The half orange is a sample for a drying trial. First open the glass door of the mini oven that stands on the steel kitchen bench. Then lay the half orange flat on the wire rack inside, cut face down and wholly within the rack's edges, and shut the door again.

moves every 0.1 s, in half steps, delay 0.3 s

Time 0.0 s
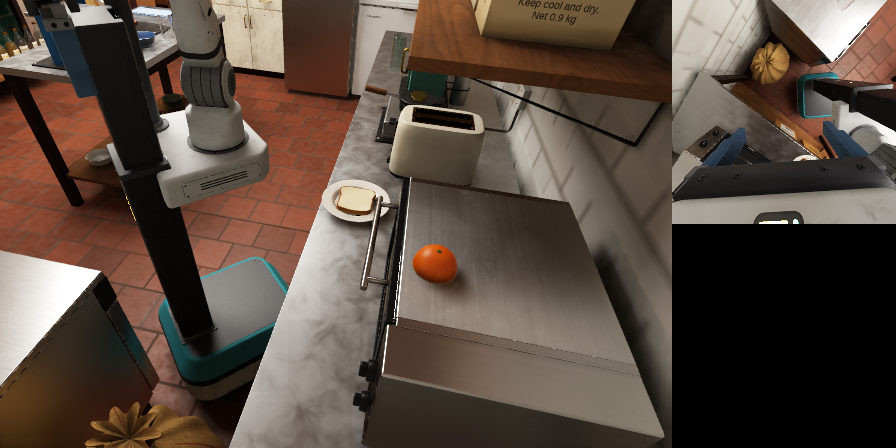C542 R421550374500600500446500584110e426499467

hold
R504502501502506501500
R511506504506516502500
R523514505512528502500
R534520507518542502500
R541522509522550503500
R545524510523554505500
R549524510523554505500
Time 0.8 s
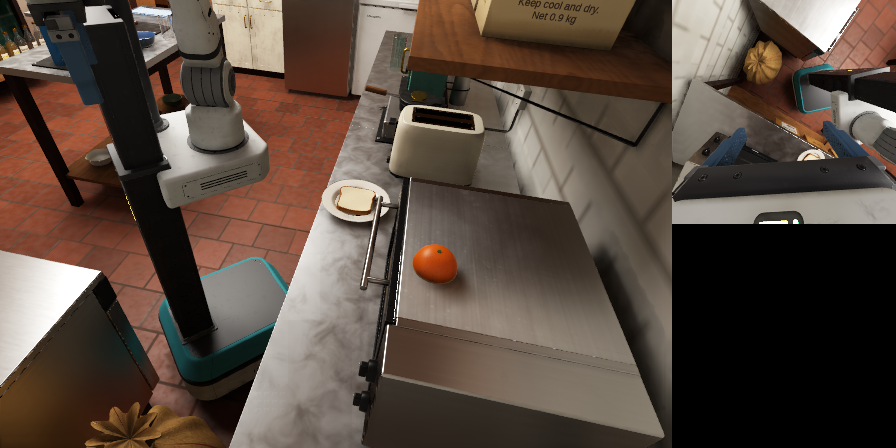C542 R424553375499600506460494592110e426499465

R551522510524556504500
R551522510524556504500
R551522510524556504500
R556522509524556504500
R556522508523556505500
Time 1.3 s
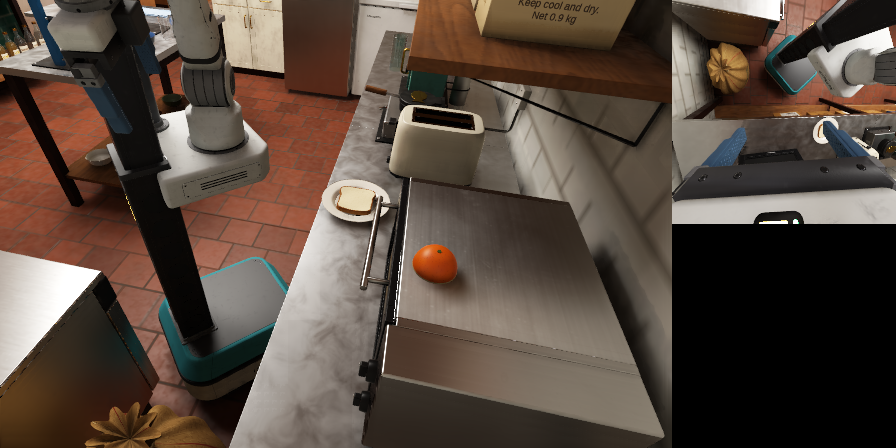C542 R437559377504596528511472595110e429502455

R556522508523556505500
R559520506524556504500
R559520506522556503500
R557522506522556505500
R560522504523556505500
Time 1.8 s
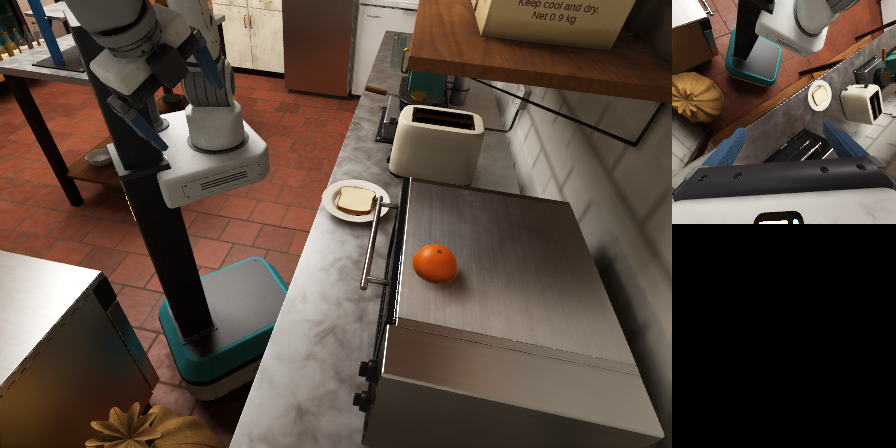C542 R453565380519588542558455568110e431505447

R560522502524556504486
R560524502524556504500
R560522502523556505500
R560522502522556505500
R559524500522556505500
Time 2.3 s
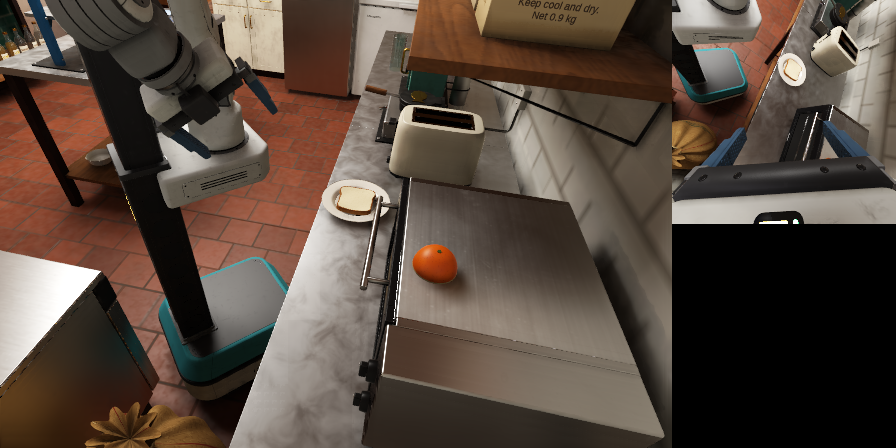C542 R468571381537581546582448524110e433507444

R557524499523556505500
R556526497524556504500
R556528497522556503500
R554528496523554505500
R552528496523554505500
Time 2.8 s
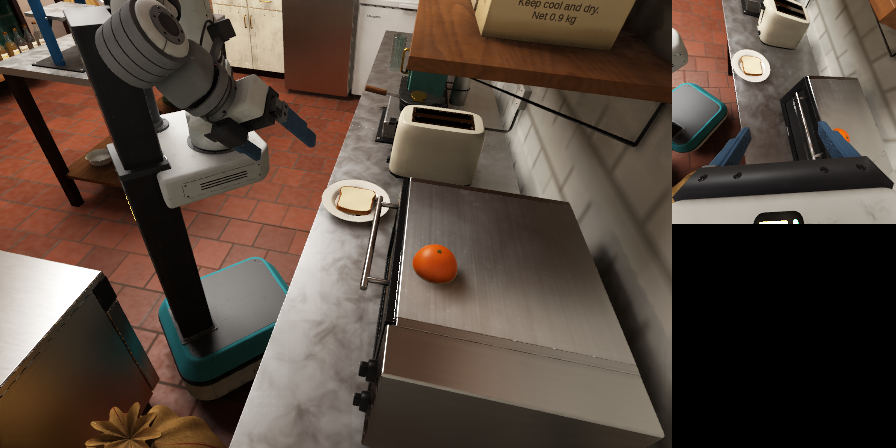C542 R485578381558573536581455461096e435506446

R552530496522556503500
R547532496522556503500
R544534495523556505500
R543536491523556505500
R543536491523556505500
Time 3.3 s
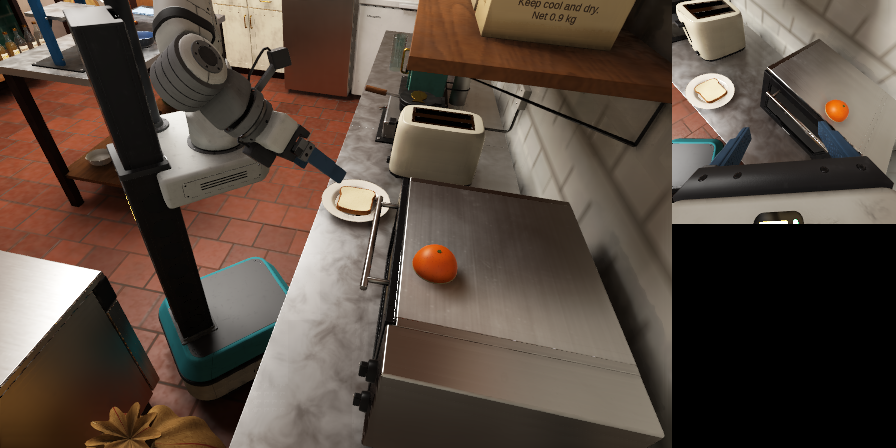C542 R500586379570569518549472418096e437505449

R536536493522554503500
R530536493520552502500
R523530493516542503500
R516522495511530504500
R509512497508518502500
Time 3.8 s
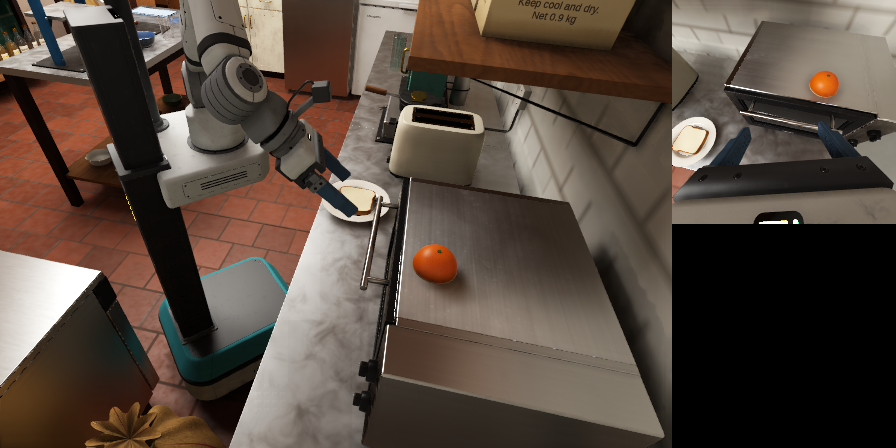C542 R511597377571570496501494400096e441505452

R503504499
hold
hold
R502500501
R509508497
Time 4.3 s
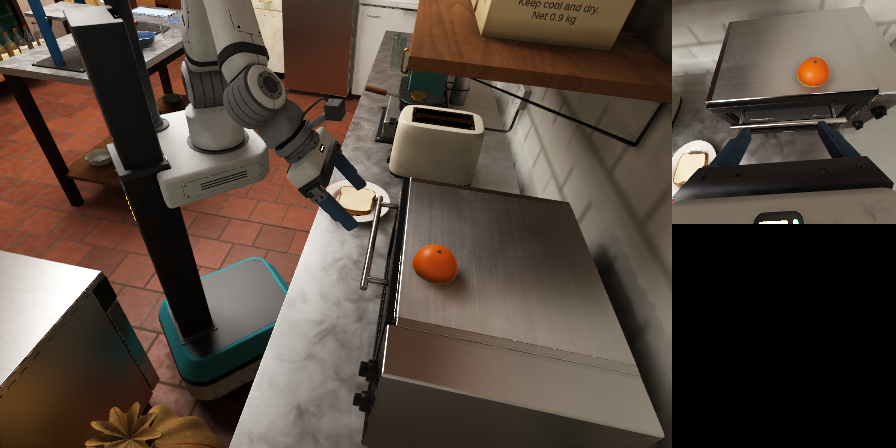C542 R514601376568572488481502402096e443505452

R519518493
R531532489500502500500
R542542488
R543544491
R538540491
R531532495
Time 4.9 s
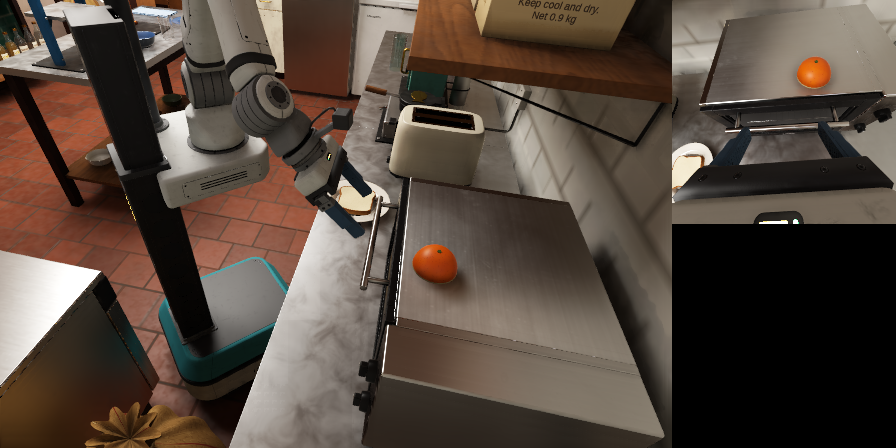C542 R518605375568572488481502402096e446507449

R520524498
R489518503499500496500
R455514509499500491500
R426522514498500487500
R412534518499498485500
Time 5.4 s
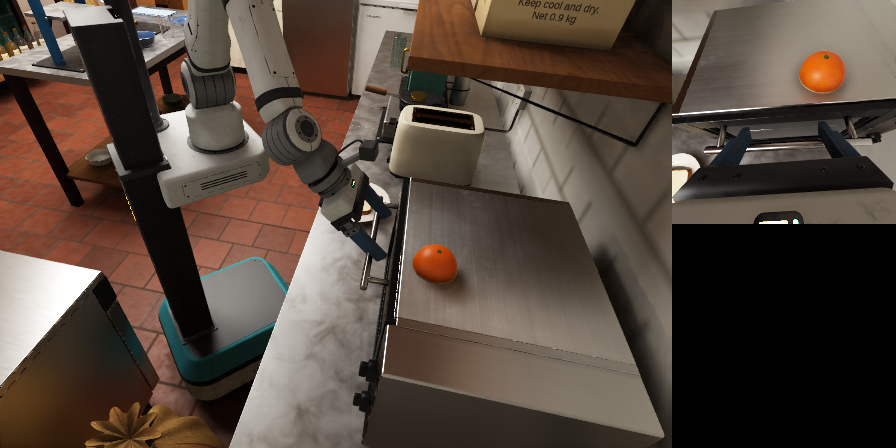C542 R527615373568572488480502402096e453512442

R412546518497498482500
R417554517496498480500
R422562515497500478500
R428570515495500475500
R437576513495500475500
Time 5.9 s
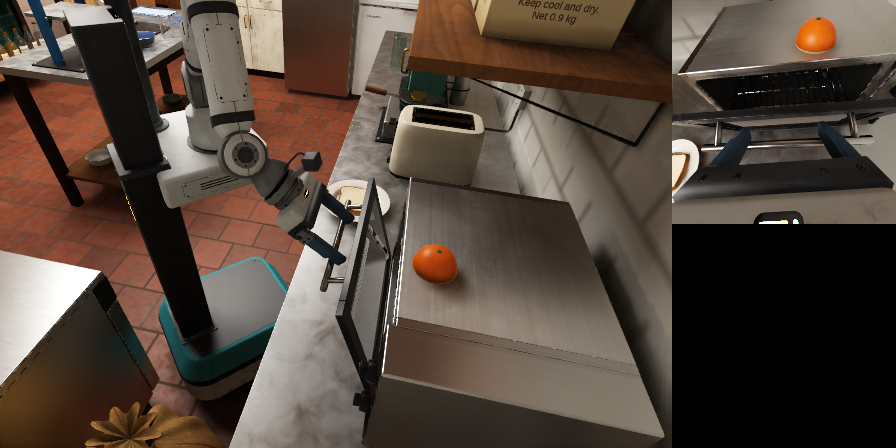C542 R508622377577563487482502402096e445512438

R444580511493500475500
R453586508492502472500
R462590507495502471500
R473588506494502473500
R482580505494502473500
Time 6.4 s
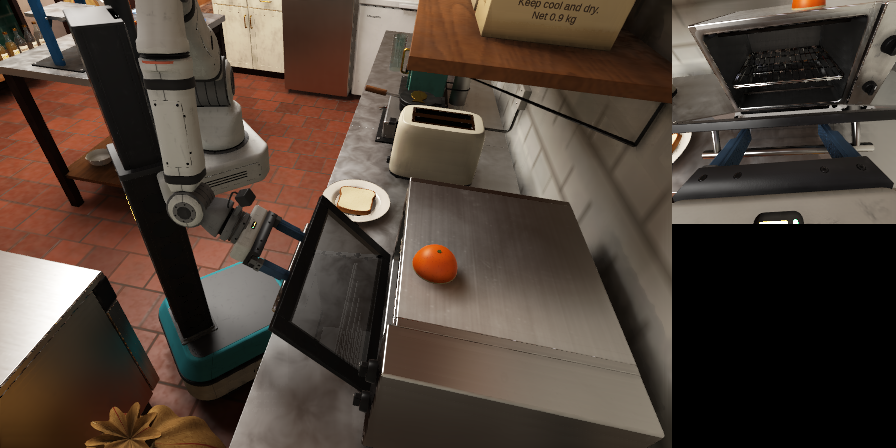C542 R490642381589543485482502402096e435528417

R491564503495502477500
R495548503495502484500
R499534502497502489500
R500526500499502491500
R500514500
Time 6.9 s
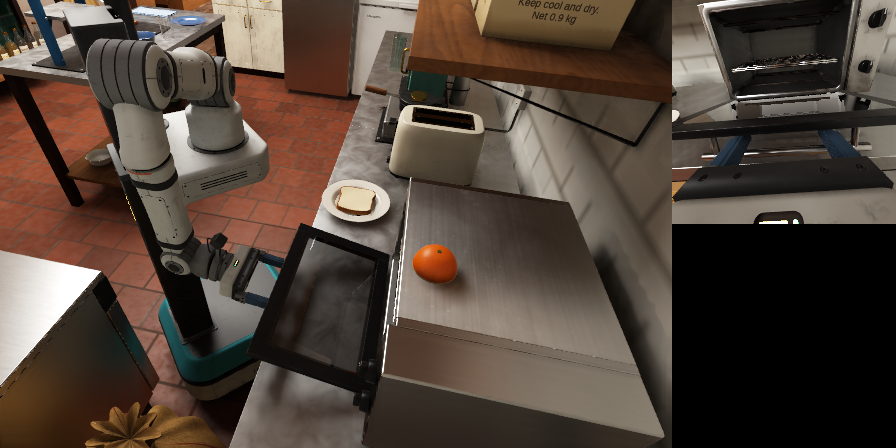C542 R483664382597518481481501402096e427560395

R500504500
R499500502500500500500
hold
R497500501
R484498503
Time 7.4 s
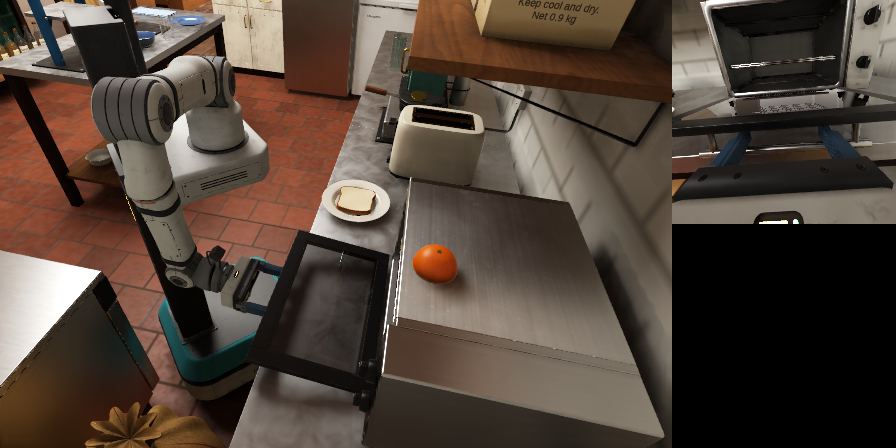C542 R483670382597511480479500402096e426570392

R467494506
R451490508
R449480509499500502500
R466456500500502506500
R490432491502502507500
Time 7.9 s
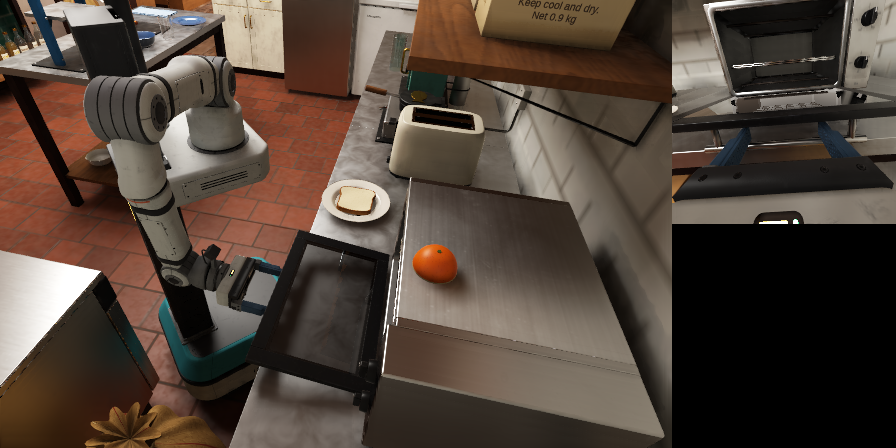C542 R479669383597511479479500402096e422570392

R517418480502500507500
R536412474501500504500
R550412470501500504500
R556414470501500504500
R560416469501500504500
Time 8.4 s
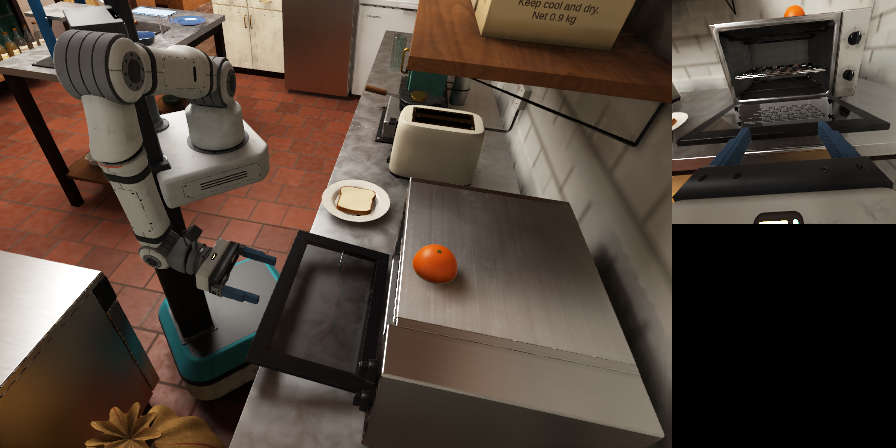C542 R473655382596516479478500402096e417553399

R565420468
R567424467499500502500
R569426468501500503500
R569426468
R571428468499500502500
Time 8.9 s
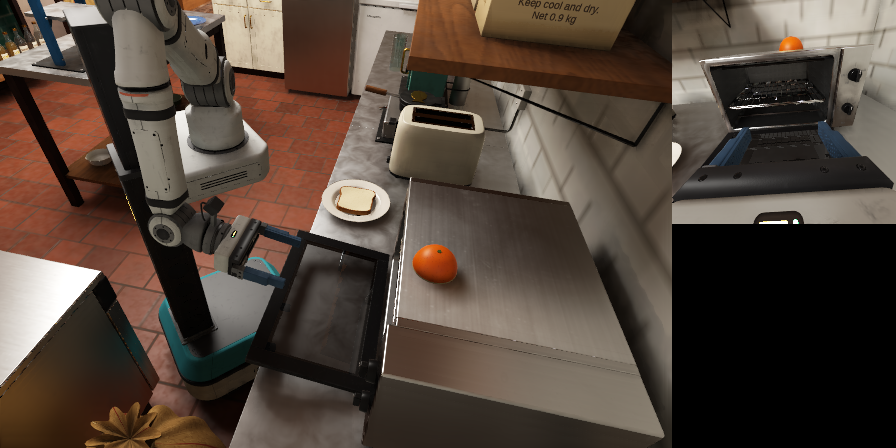C542 R488632373596520479478500402096e431532412

R574430467499500502500
R575432469499500502500
R572438471
R566444471501500503500
R551458479
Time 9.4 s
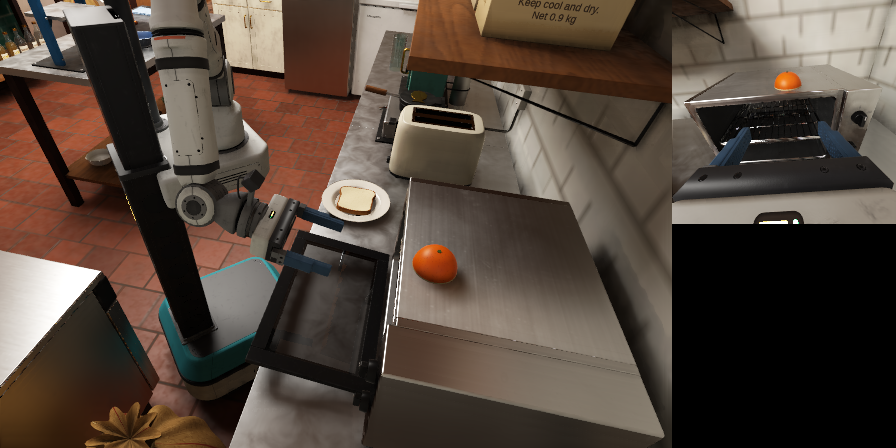C542 R506614365595522479479500402096e442521425

R533472488
R515486492
hold
hold
R499502502
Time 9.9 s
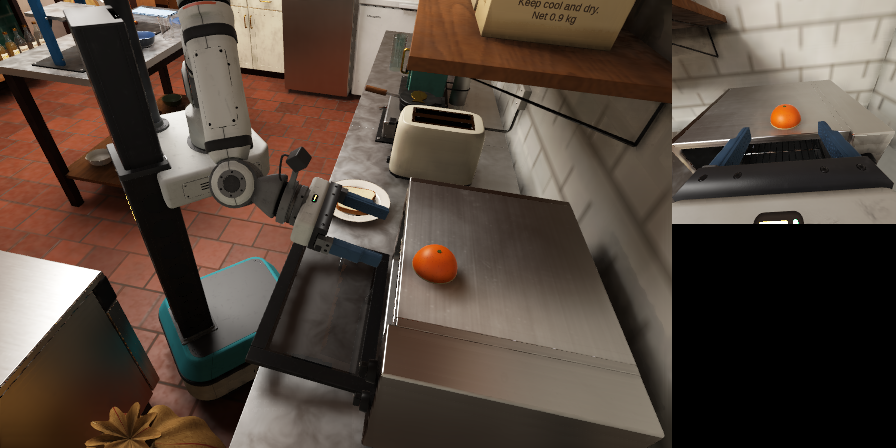C542 R523600357595524479479500402096e447518430

R504502501
R515510499
R530518493
R549526491
R562528489
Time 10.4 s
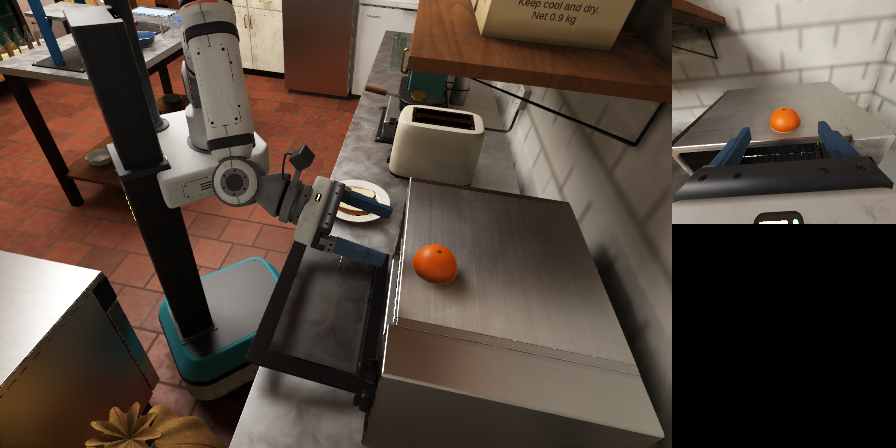C542 R524599357595524479479500402096e448518430

R567524488
R563516487
R550510489
R536506493
R518502497
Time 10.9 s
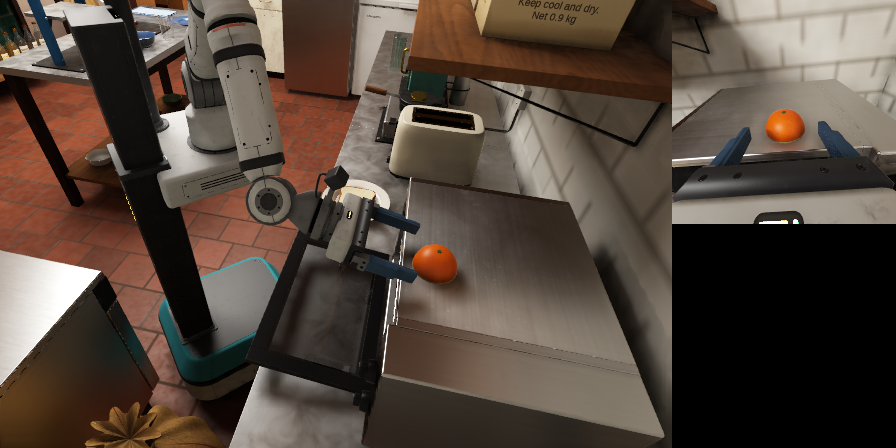C542 R538606354595524479479500402096e456525425

hold
hold
R500500500500500500462
hold
hold
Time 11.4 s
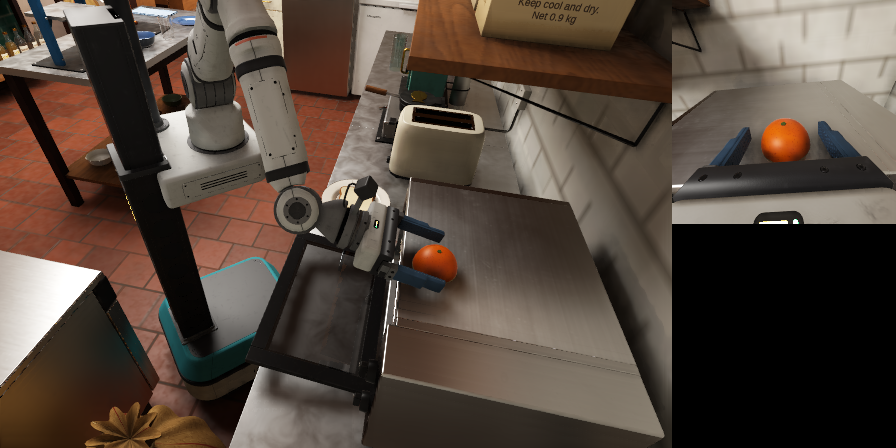C542 R546607352595524479479500402096e461528424

hold
hold
hold
hold
hold
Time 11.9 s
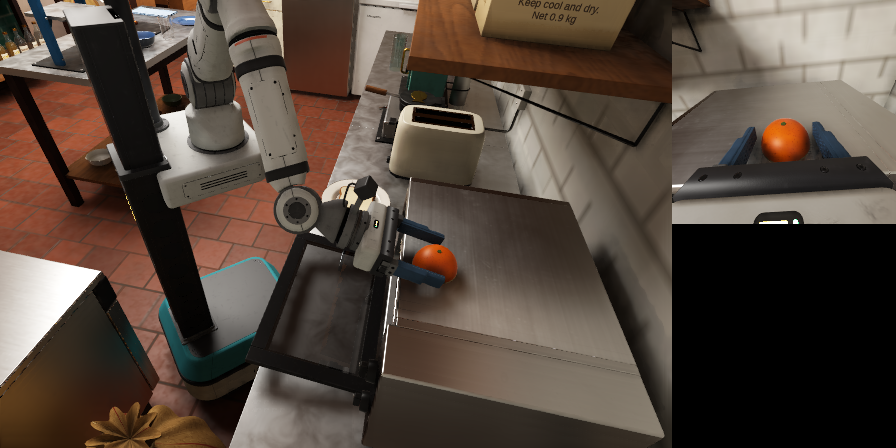C542 R546607352595524479479500402076e461528424

R500496500
R500490500
R500484500500500500494
R500480500
R500484500
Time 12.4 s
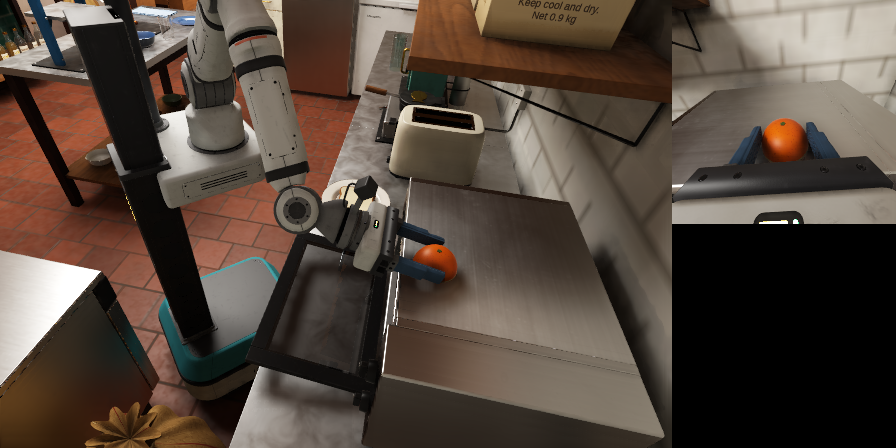C542 R546607352595524479479500402063e461528424

R500492500
hold
hold
hold
hold
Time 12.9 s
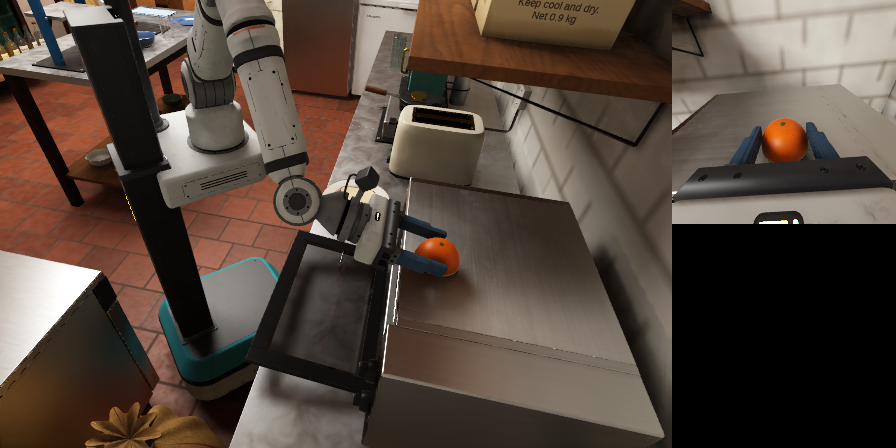C542 R546603352595524479479500402062e460526425

R482498505
R460496512
R436492522
R419494531
R415506542
R426524548
R456552545
